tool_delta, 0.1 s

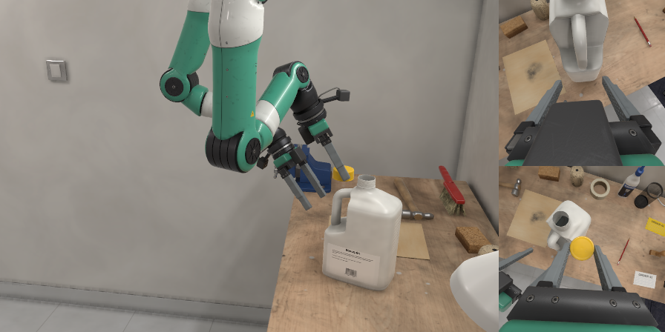R 213 429 1131, 50 86 2, 4 0 -100, 46. L 172 557 1260, 55 77 -33, -51 0 -86, 80. Base. Camera 738, 0 35 94, 100 -1 0

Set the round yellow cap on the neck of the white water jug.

R507462499505500492490 L500500500500500500500 B500500500
